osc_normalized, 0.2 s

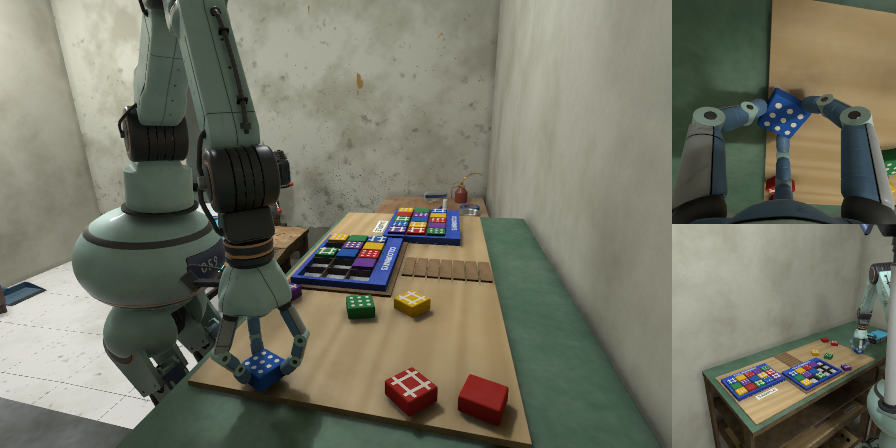R 371 -332 43, 0 0 -100, 41 91 0, 48, tips 0 -30 145, 29 15 146, -29 15 146. Base. Camera 600 -721 366, -27 92 -29, 96 27 -5

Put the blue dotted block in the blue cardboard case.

[-0.004, 0.030, 0.147, 0.006, 0.001, 0.021, 0.53, 0.000, 0.000, 0.000, 0.000, 0.000, 0.000, 0.000, 0.000, 0.000, 0.000, 0.000, 0.000]
